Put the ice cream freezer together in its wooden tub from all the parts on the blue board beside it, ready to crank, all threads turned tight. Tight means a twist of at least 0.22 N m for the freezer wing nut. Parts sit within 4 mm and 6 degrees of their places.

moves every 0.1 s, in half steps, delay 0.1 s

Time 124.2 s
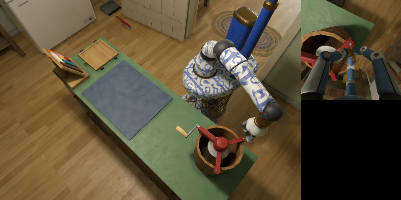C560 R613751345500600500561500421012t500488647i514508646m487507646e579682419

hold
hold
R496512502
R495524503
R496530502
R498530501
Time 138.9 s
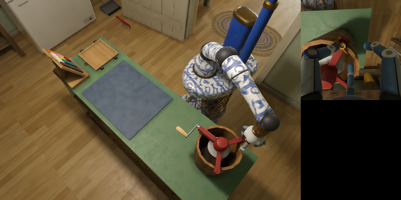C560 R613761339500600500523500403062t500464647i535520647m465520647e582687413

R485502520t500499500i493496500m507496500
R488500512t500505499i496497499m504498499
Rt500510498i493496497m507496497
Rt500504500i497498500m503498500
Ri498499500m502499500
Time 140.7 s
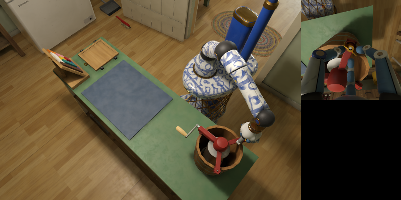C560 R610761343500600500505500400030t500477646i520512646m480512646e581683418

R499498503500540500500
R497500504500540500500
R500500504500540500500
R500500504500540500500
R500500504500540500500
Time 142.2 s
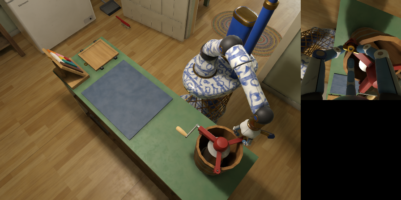C560 R610761346500600500413500450032t500476647i522512647m480512646e587679422

R503500501500540500500t500501499
R503500501500540500500i495500499
R503500501500542500500
R504500498500540500500i494500498
R503500496500530500500i493500498
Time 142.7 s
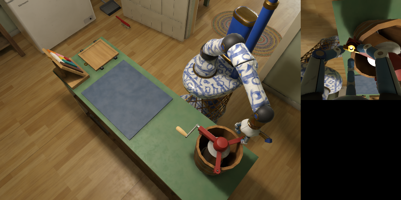C560 R611761348500600500401500484033t500476647i523512648m480512646e589678423

R500500496500520500500t500501500i492500498
R501500497500516500500i491500498
R499500498500516500500i489501497
R499500498500516500500
R498500496500514500500i487501497
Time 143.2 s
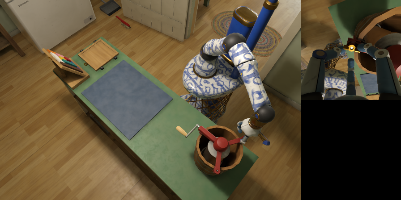C560 R611761348500600500400500503034t500477647i525511648m480512646e590678424

R498500496500514500500i486501496
R498500496500516500500i485501496
R499500498500498500500i484501496
Ri483501495
Ri483500495
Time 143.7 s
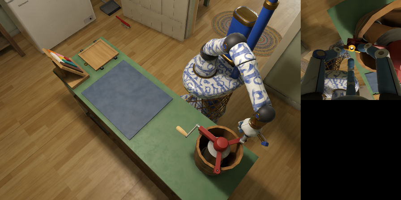C560 R612761348500600500400500510033t500477647i525512648m480512646e590678424

R498500501
Ri483499495
R498500501500500500500t500499500i483499494
R498496501500492500500i483499494
R497494499500484500500i482499494
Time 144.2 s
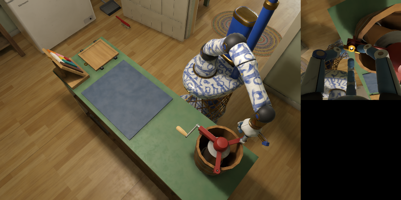C560 R612761348500600500400500507032t500477647i523512647m480512646e590678424

R497492499500478500500
R497488504500478500500t500496500i488501495m496502501
R498476505500484500500t500490500i495504496m492505501
R499462507500490500500t500483499i503507496m488507500
R497438512493494499500t500482500i511510498m485508500
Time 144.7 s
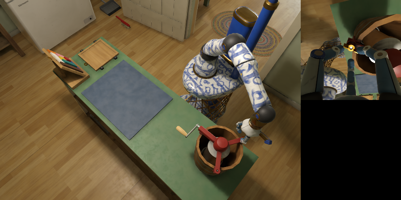C560 R611759347500600500400500490037t500471647i519514646m476514647e589678424

R495418518486498498500t500484500i524510502m484509500
R493404532476498496500t500488500i524508503m486508500
R492402544471496494500i517504502
R491408551468494493500
R490420549473496495500i504500500
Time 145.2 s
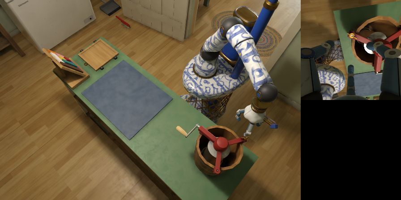C560 R610738353503599484401501486085t500448646i542526646m456525647e587668442

R493440541480498496500
R495460531488498497500
R496480515
hold
hold
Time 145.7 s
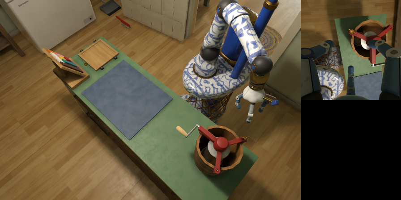C560 R608724363507594467401502483089t500447646i546526646m455526647e586662462

hold
R501500502
hold
hold
hold
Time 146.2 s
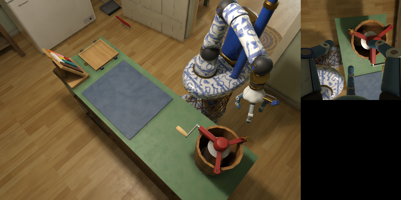C560 R608724362507594468401502483089t500447646i546526646m455526647e586662462

hold
hold
hold
hold
hold
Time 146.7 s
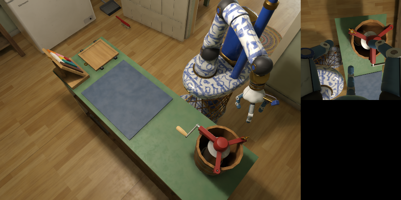C560 R608724362507594468401502483089t500447646i546526646m455526647e586662462

done
